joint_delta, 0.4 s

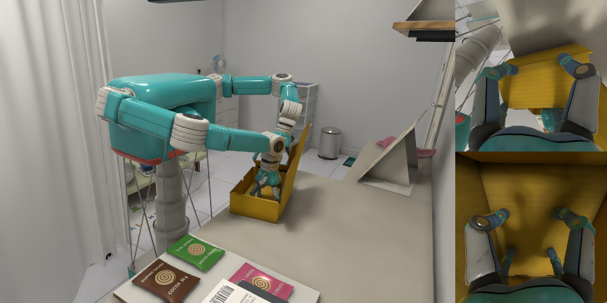R joints 85 20 -85 71 -92 76 101, 492 -24 815, 0 0 -100, -83 55 0, 89, tips 0 -51 123, 51 0 123, 0 51 123, -50 0 123. L joints 86 51 -83 99 -72 67 98, 441 117 898, -14 -29 -95, 77 56 -29, 120, tips 0 60 123, 35 0 122, 0 -73 120, -48 0 122. Torso joints 405. Base. Camera 857 -856 1327, -51 79 -34, 84 55 2

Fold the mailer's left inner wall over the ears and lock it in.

R491495493494495493500499t500500500i502500501m500499500r494500500 L507503497504477492500475t500496501i517500502m500514505r496500502
